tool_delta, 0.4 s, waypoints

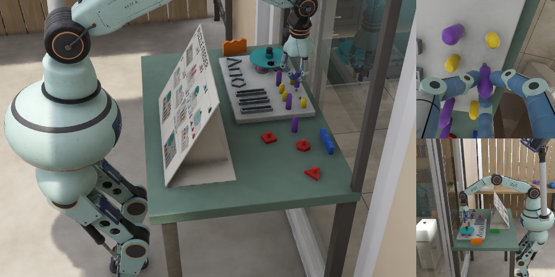R 255 898 1414, 2 100 1, 99 -2 -17, 13, tips 0 -14 146, 12 7 146, -13 7 146. Base. Camera 978, -2 63 78, 100 3 0

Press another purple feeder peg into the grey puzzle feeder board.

R499500505500500500487t500520488i476485482m524485483 B500500500
